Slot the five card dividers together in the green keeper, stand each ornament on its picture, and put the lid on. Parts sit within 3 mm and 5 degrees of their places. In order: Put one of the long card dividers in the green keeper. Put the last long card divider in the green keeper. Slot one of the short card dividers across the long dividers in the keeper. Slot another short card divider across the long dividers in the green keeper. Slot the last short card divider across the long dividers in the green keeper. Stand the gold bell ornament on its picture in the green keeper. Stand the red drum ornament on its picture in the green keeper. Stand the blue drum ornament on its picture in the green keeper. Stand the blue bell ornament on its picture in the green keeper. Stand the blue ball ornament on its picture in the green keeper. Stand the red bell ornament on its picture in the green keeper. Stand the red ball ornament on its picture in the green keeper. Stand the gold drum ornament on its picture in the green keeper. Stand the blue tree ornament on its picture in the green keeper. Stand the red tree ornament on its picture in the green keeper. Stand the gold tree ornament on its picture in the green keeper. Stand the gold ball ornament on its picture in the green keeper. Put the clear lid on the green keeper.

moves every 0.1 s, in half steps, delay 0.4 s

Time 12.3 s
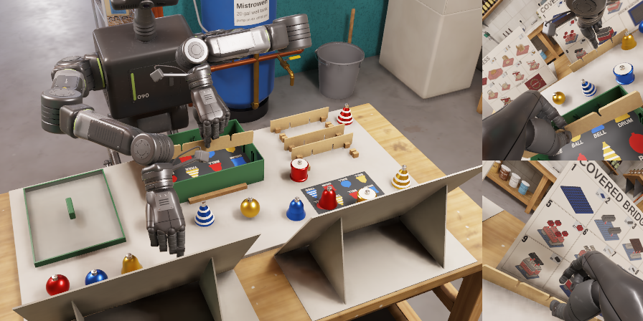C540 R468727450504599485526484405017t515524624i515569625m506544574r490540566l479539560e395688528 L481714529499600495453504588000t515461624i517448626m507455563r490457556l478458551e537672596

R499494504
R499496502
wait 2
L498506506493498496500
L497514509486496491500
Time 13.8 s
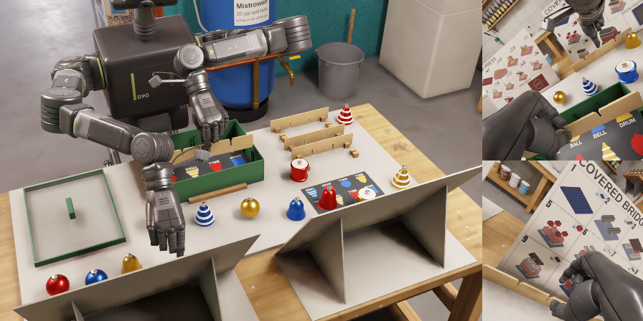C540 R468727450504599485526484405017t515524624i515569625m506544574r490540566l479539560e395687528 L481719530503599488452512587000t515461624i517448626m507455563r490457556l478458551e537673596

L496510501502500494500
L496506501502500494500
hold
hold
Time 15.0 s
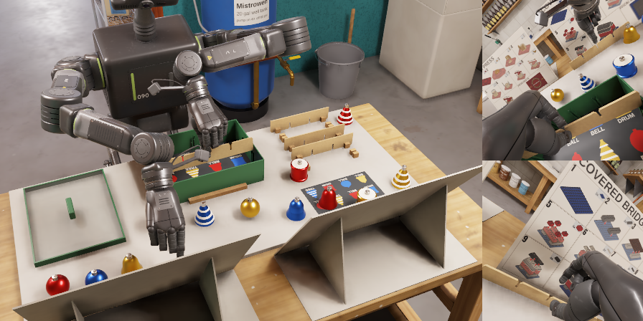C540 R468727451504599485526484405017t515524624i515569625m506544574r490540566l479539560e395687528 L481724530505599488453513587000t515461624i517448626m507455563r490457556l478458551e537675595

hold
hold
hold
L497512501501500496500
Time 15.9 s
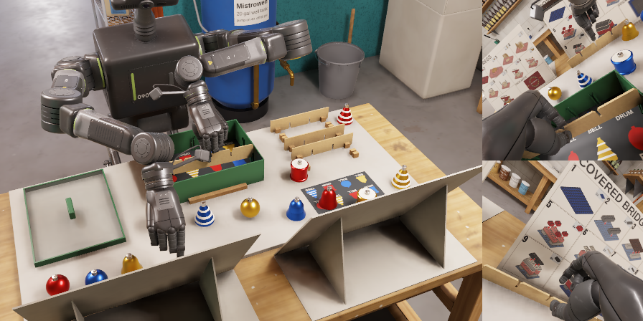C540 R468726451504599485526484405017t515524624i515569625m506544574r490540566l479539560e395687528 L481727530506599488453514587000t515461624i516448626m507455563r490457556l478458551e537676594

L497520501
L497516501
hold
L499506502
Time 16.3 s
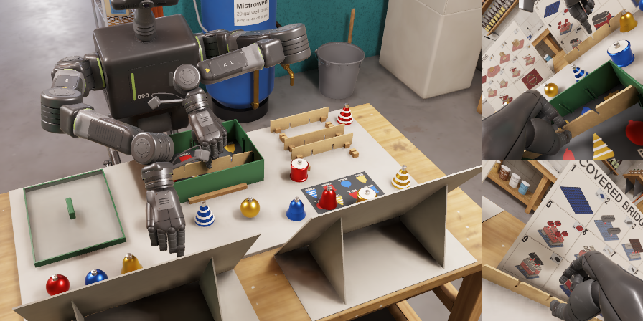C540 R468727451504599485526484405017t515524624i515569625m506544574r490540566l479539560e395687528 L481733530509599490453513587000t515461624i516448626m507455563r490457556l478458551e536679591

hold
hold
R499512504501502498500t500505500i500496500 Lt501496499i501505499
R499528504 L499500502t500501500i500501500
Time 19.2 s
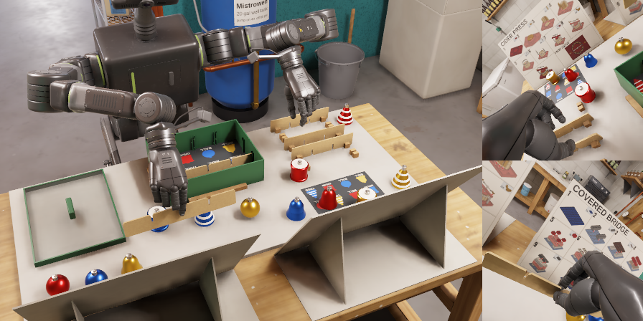C540 R470712470504599488525487404000t515539624i517552626m506544566r491540559l479540553e388675531 L544719562503600495454506588017t515476624i515431625m507456574r490460566l478461559e565695654

R505500624506500500500
R506500622506500500500r500502499
R508498623506500500500e518468521
R507500625506500500500e523466525
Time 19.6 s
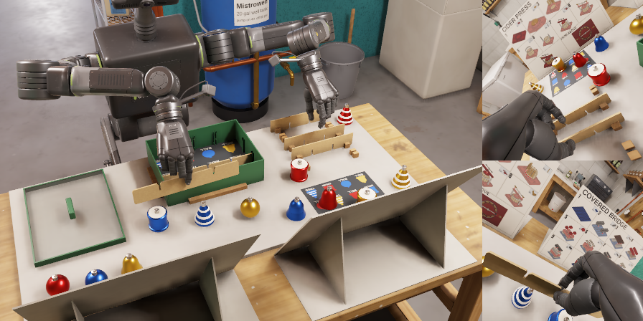C540 R471711497505599491525490404000t515539624i517552626m506544563r490541557l478541552e383668535 L555726568502600496454504589017t515476624i515431625m507456574r490460566l478461559e565702664

R506500622
R505504613504500501500
R504504596504498501500
R503510566
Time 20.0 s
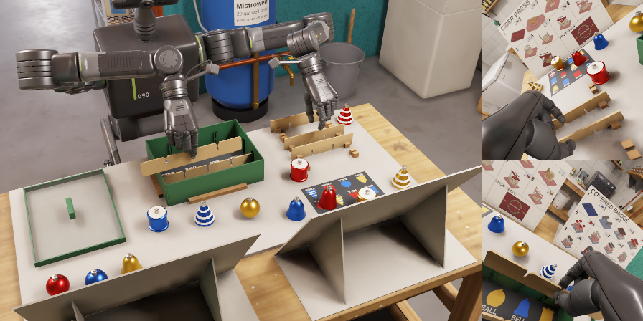C540 R473711518505600494525493403000t515539624i517552626m506545563r490543556l478542551e385664537 L555727568502600496454504589017t515476624i515431625m507456574r490460566l478461559e565702664

R500514538
R499510516503500499500
hold
hold
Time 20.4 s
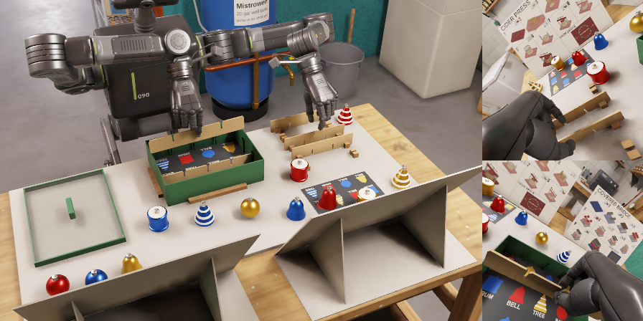C540 R475712542504600496525495403000t515539624i517552626m506545563r490543556l478542551e391658542 L555727568502600496454504588017t515476624i515431625m507456574r490460566l478461559e565702664

R497498501
hold
hold
hold
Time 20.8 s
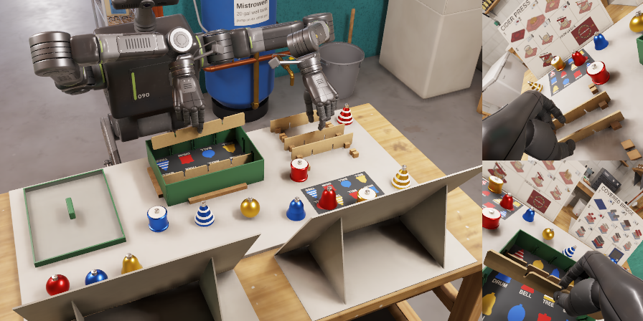C540 R475714545505600497525496403000t515539624i517552626m506545563r490543556l478542551e392658542 L555727568502600496454504588017t515476624i515431625m507456574r490460566l478461559e565702664

R496498499
L496496501
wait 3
R497508503492498499500
R494516504484498499500
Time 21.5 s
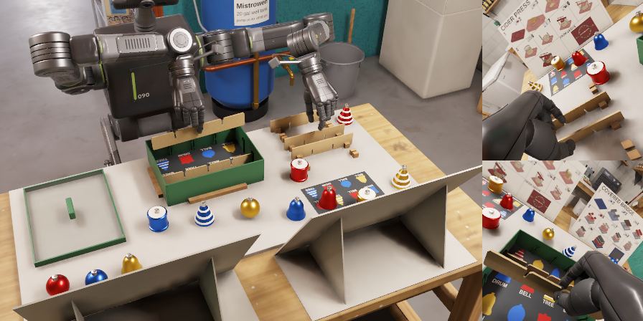C540 R475714545505600497525496403000t515539624i517552626m506545563r490543556l478542551e392658542 L555727568502600496454504588017t515476624i515431625m507456574r490460566l478461559e565702664

R496518507
R497514503
R497512501498500499500
R496510499
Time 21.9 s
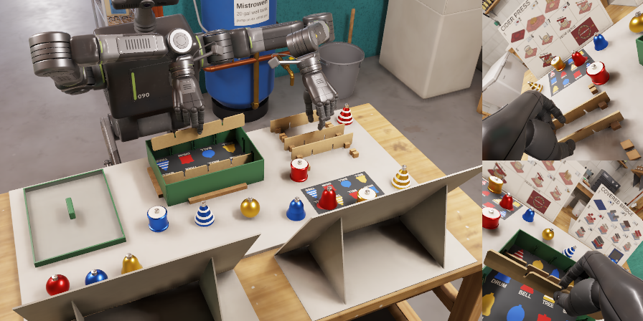C540 R475716545505600494526493404000t515539624i517552626m506545563r490543556l478542551e392658542 L554727568502600496454504588017t515476624i515431625m507456574r490460566l478461559e565702664

R496510501
R496508501
R496510501
R496510501
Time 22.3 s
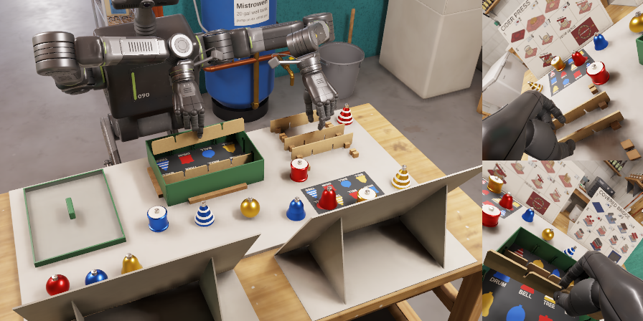C540 R475719545505599489526488404000t515539624i517552626m506545563r490543556l478542551e394658543 L554727568502600496454504588017t515476624i515431625m507456574r490460566l478461559e565702664

R497510501499500504500
R501510503498500506500
R501506503498500506500
hold
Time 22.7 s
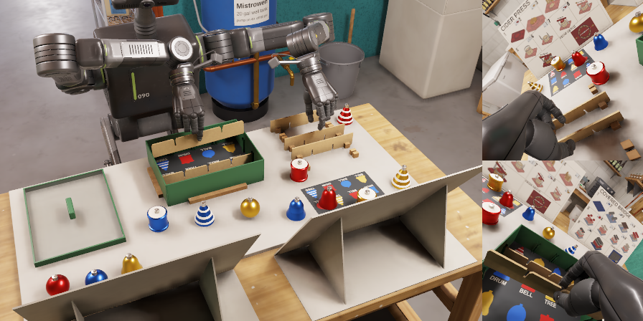C540 R474721545505599489526488404000t515539624i517552626m506545563r490543556l478542551e394659542 L554727568502600496454504588017t515476624i515431625m507456574r490460566l478461559e565702664

hold
hold
R497504501501498498500
R497510501501498496500
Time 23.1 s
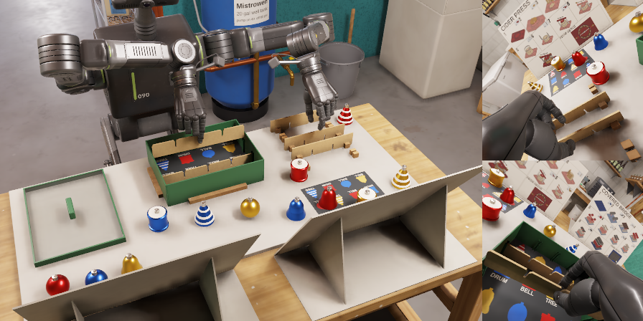C540 R475723545502599488527488404000t515539624i517552626m506545563r490543556l478542551e396659542 L554727568502600496454504588017t515476624i515431625m507456574r490460566l478461559e565702664

R497514501
R497514501
R497514501
R497514501
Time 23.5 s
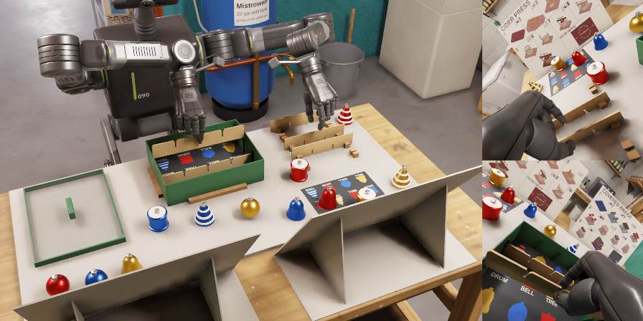C540 R475724545503599489527488405000t515539624i517552626m506545563r490543556l478542551e396660542 L554727568502600496454504588017t515476624i515431625m507456574r490460566l478461559e565702664

R497510501
hold
hold
hold
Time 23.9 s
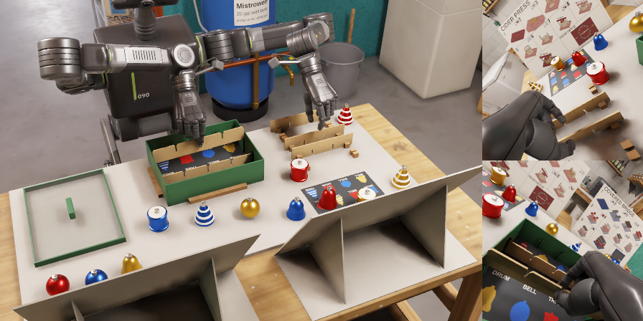C540 R474726545504599489527488404000t515539624i517552626m506545563r490543556l478542551e396661541 L554727568502600496454504589017t515476624i515431625m507456574r490460566l478461559e565702664

R501510503497500508500
R503522503496500513500e534496511
R501530503
R499530502
R499530502
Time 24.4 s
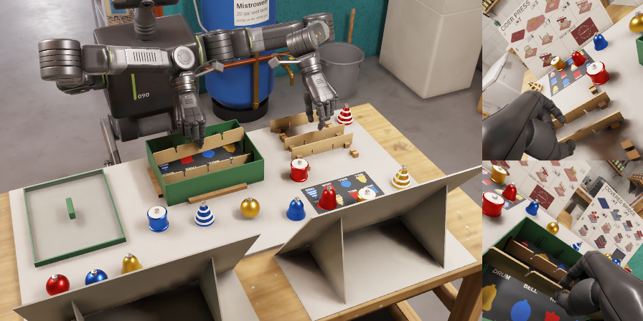C540 R474727545504599489527488405000t515539624i517552626m506545563r490543556l478542551e397661541 L554727568502600496454504588017t515476624i515431625m507456574r490460566l478461559e565702664

R499526502
R499522502
R499516502
hold
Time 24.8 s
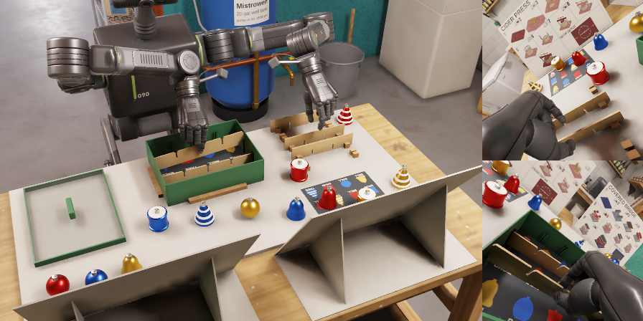C540 R475732545498599487528488405000t515539624i516552626m506545563r490543556l478542551e401662542 L554727568502600496454504588017t515476624i515431625m507456574r490460566l478461559e565702664

hold
hold
Rt502505499i501494498 L498512499t500497500i500502500
R497498501t501502499i501498499 L500526500t500495500i500504500
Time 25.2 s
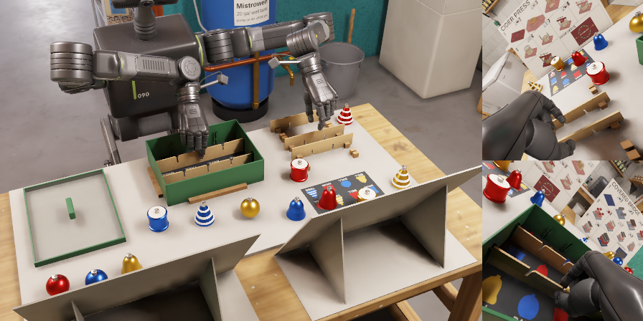C540 R475736545498599487528488405000t515539624i516552626m506545563r490543556l478542551e403663541 L554727568502600496454504588017t515476624i515431625m507456574r490460566l478461559e565702664

Rt500499500i500501500 L499536502500498500500t500495500i500504500
Rt500499500i500501500 L497534501t500495500i500505500
Rt500498500i499502500 L496530501t500496500i500505500
R497496501t500497500i499502500 L497522501t500496500i500505500
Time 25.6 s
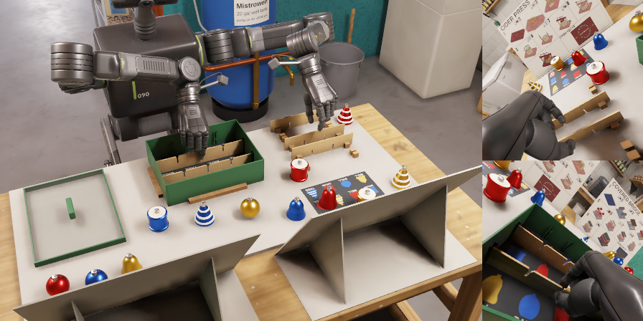C540 R475736545498599487528488405000t515539624i516552626m506545563r490543556l478542551e403664541 L554728568502600496454504588015t515474624i515432625m507456574r490460566l478461559e565702664

R497482501t500494500i499507500m500500502r500499501l500499501 Lt500496500i501505500
R497462501t500488501i499513500r500499502l500499504 L497502501t500496500i501505500
R496432499t500488501i499513500m500499507r500498506l500499503 Lt500496500i501505500
R495416490t500493500m500499504r500499504l501499505 Lt499495500i500505500
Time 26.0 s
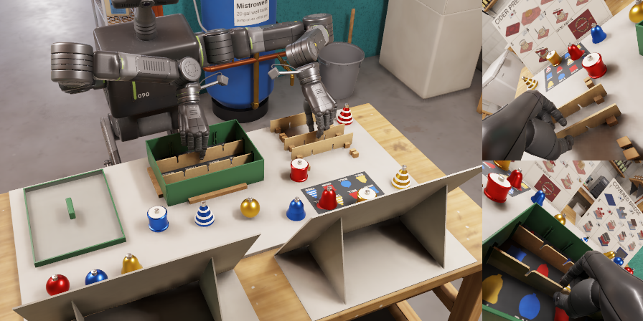C540 R475736545498599487528488405000t515537624i516554626m506545563r490543556l478542551e403664541 L555735568502600496453504588007t515468624i515438625m507456574r490460566l478461559e564704665

R482424458m500498505r500499506l501499504 Lt499495500i500505500
R471450423502498501500m500499504r500499505l501499504 Lt500495500i501505500
R461474396503498499500r500499503 Lt500499499i500503499
R458488391503496499500m500500502r500500502 L497494501t501495498i501506498m500500499r500500499l501499499
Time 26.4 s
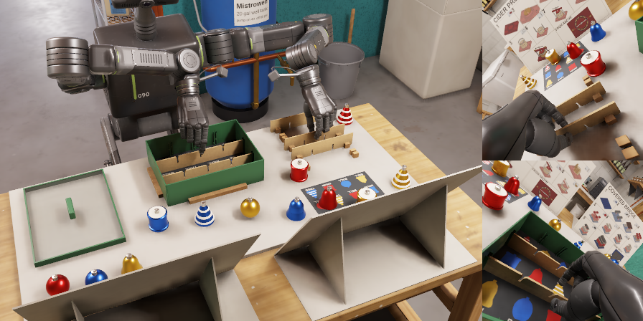C540 R475728545498599487528488405015t515526625i515567626m506544568r490541560l478540554e400661542 L555736568502600496453504588000t515464624i516444626m507456574r490460566l478461559e564704666

R458494391503496499500m500501502l500500501 L497480501t501491497i501509496m500500497r500500497l501500497
R459496394503496499500e438526484 L497460503500502500500t502489496i501506497l501500497
R457496393 L490430499500514500500i501505497m500500497r500500497l501500497
R457496393503498499500 L478408495500526500500t502490497i501504498m500500497r500500497l501499497
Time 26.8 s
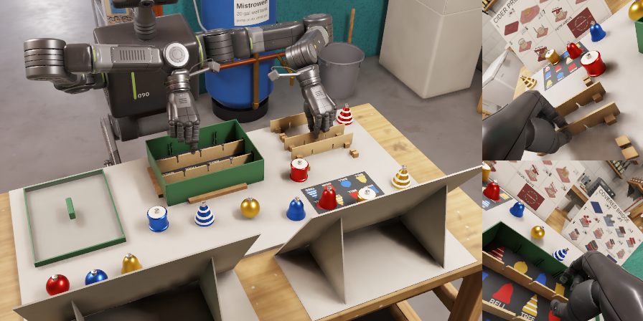C540 R468719527498599489529489405016t515525624i515569626m507543572r490540565l479539559e385662538 L554736567502600496453504588000t514462625i517448626m507456574r490460566l479461559e564704666

R458498391503496499500 L455404483500536500500i501504498m500500497r500500497e501464466
R459498389503496499500 L434418476502540501500e502456456
R460498392503496499500 L418442469501542503500t501490497m500500497r500499497l500500498
R459496394503496497500 L410462466501544503500
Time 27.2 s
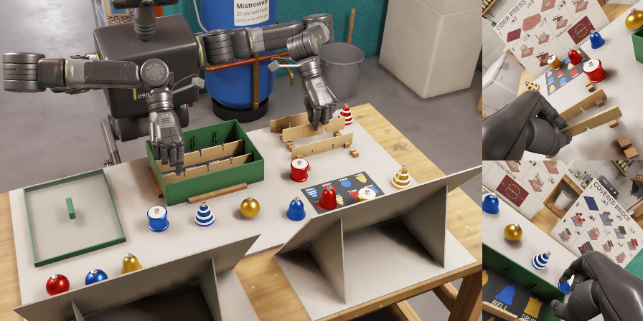C540 R462718509499600490531491405017t515525624i515569626m507543574r490541566l479539560e375666536 L554727567502600496458504591000t515462624i517449625m507456571r490460563l479461556e564703665

R459498394 L406480465499544502500
R460500392501498498500 L406488465499542502500m500500497r500499498l500499499
R459502394501498498500 L408494465499542502500e495474446
R459506394503496499500 L410496466501542503500
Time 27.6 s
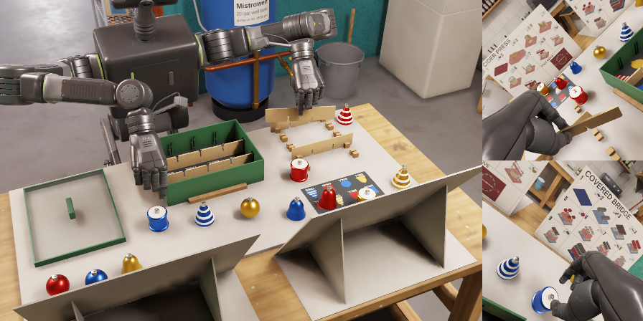C540 R453718484500600494534494406017t515525624i515569626m507543574r490541566l479539560e368674533 L539713561500600497488503599000t515462625i517449625m507456567r490460559l479460553e565694654

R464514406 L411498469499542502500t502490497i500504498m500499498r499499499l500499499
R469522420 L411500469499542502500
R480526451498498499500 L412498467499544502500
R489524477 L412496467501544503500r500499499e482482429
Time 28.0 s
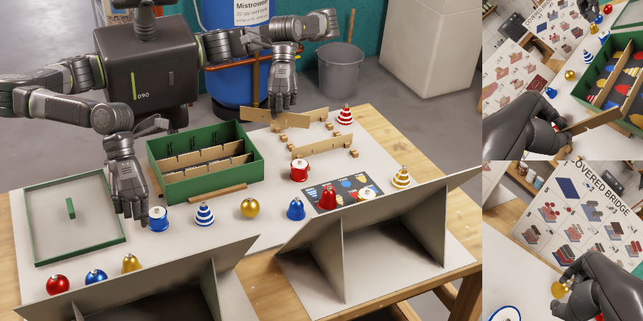C540 R446719466501600495535495407017t515525624i515569626m507543574r490541566l479539560e368679531 L523711555498600497513503599000t515462625i517449625m507456564r490459557l479459552e564691646

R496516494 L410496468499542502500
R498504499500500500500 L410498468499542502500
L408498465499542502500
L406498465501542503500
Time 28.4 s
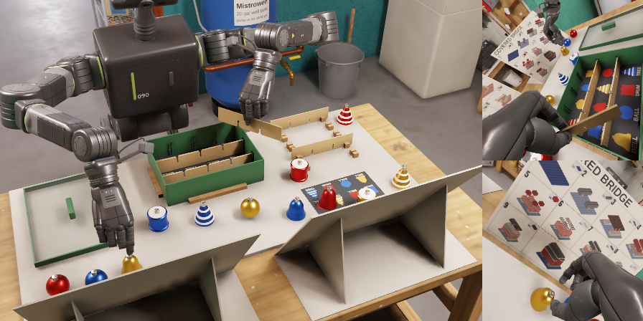C540 R441724451501600496537496407017t515525624i515569626m507543574r490541566l479539560e372685528 L503711547496600499545503589000t515462625i517449625m507455562r490458556l478458551e561686629

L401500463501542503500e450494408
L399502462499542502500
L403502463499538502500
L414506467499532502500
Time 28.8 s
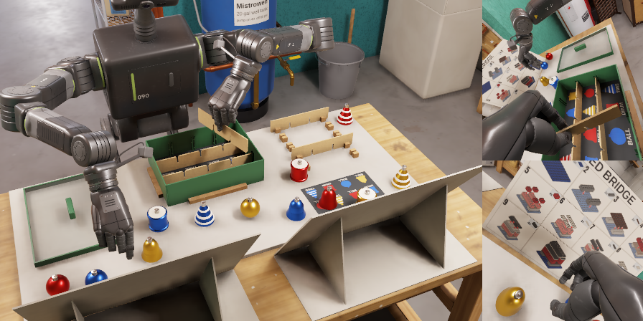C540 R441725451501600496537496407017t515525624i515569626m507543574r490541566l479539560e372686528 L485711540495600500569503573000t515462625i517449625m507455562r490457556l478458551e555685613

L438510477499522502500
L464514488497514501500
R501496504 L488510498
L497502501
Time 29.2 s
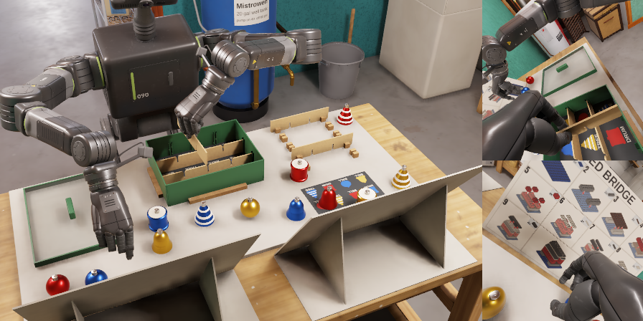C540 R441725451501600496537496407017t515525624i515569626m507543574r490541566l479539560e372685528 L466712533494600503585503552000t515462625i517449625m507455562r490457556l478458551e543685596

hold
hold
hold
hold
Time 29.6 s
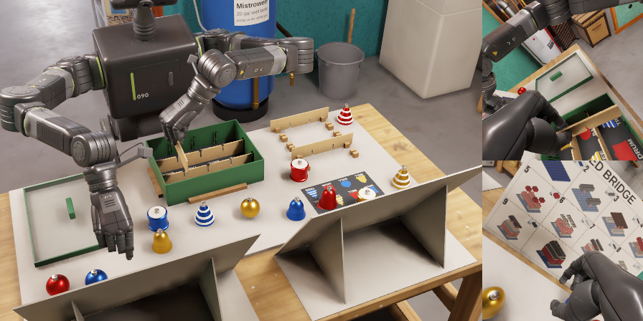C540 R441725451501600496537496407017t515525624i515569626m507543574r490541566l479539560e372685528 L461714531494600502588504547000t515462625i517449625m507455562r490457556l478458551e540686592

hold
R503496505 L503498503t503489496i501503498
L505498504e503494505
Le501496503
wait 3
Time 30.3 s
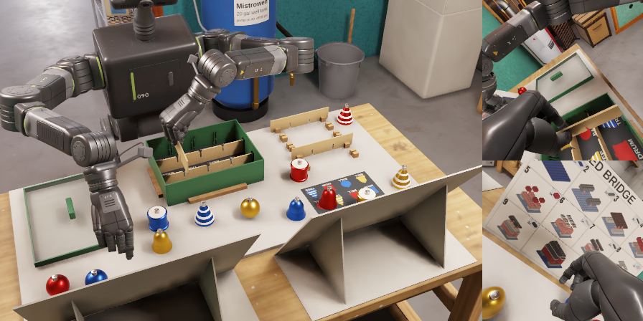C540 R441725451501600496537496407017t515525624i515569626m507543574r490541566l479539560e372685528 L462714531494600502588504547000t515462625i517449625m507455562r490457556l478458551e541686592

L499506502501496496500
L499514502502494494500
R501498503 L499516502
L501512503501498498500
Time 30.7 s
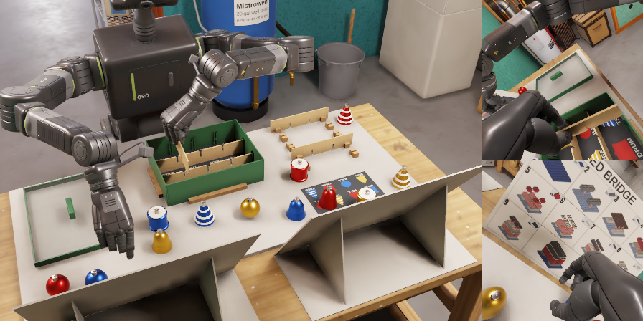C540 R441725451501600496537496407017t515525624i515569626m507543574r490541566l479539560e372686528 L462714531494600502588504547000t515462624i517449625m507455562r490457556l478458551e541686592

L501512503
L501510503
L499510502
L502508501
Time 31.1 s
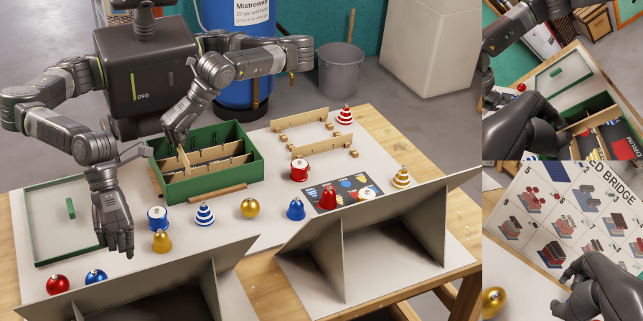C540 R441725451501600496537496407017t515525624i515569626m507543574r490541566l479539560e372686528 L462717531497600503587502549000t515462624i517449625m507455562r490457556l478458551e540685592

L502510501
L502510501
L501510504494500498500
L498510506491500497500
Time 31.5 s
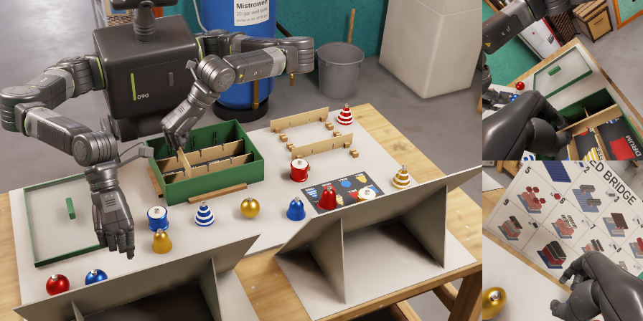C540 R441725451501600496537496407017t515525624i515569626m507543574r490541566l479539560e372686528 L462719531497600503587501550000t515462624i517449625m507455562r490457556l478458551e541687592

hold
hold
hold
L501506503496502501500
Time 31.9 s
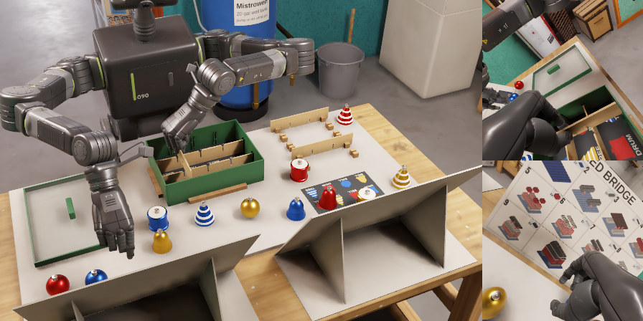C540 R441725451501600496537496407017t515525624i515569626m507543574r490541566l479539560e372686528 L462722531498600501587502550000t516462624i517449625m507455562r490457556l478458551e542688593

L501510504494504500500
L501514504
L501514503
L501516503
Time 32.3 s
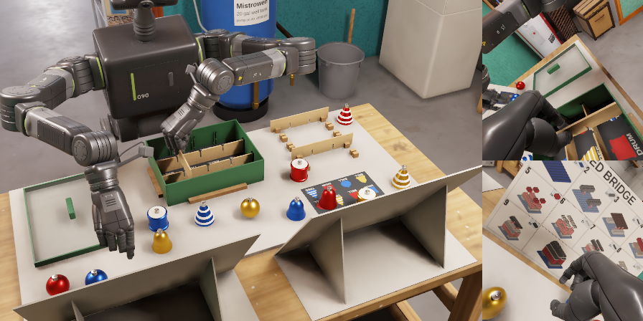C540 R441725451501600496537496407017t515525624i515569626m507543574r490541566l479539560e372686528 L462722531498600499587502550000t516462624i517449625m507455562r490457556l478458551e542688593

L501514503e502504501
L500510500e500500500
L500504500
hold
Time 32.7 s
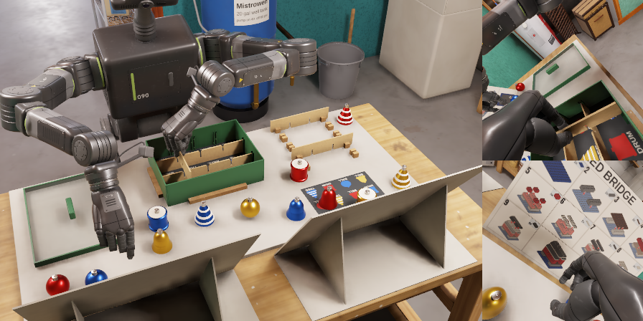C540 R441725451501600496537496407017t515525624i515569626m507543574r490541566l479539560e372686528 L462724531498600496588504548000t516462624i517449625m507455562r490457556l478458551e543689593

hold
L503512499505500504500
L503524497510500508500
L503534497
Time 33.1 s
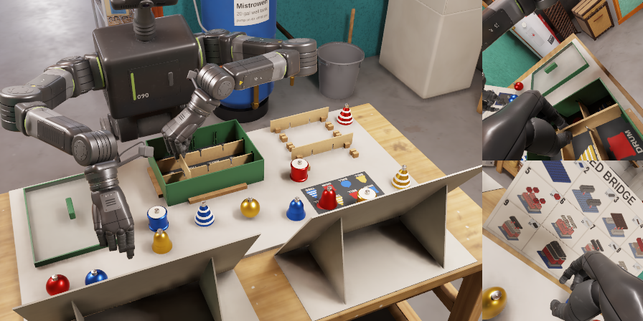C540 R441725451501600496537496407017t515525624i515569626m507543574r490541566l479539560e372686528 L462726531498600496588504548000t516462624i517449625m507455562r490457556l478458551e543689593

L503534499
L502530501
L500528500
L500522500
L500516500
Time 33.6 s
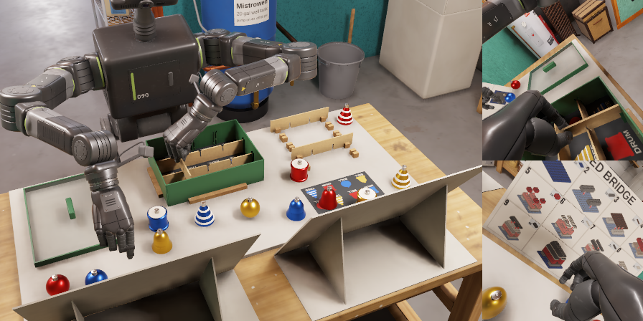C540 R441725451501600496537496407017t515525624i515569626m507543574r490541566l479539560e372686528 L462730531495600501587504548000t516462624i517449625m507455562r490457556l478458551e544693593

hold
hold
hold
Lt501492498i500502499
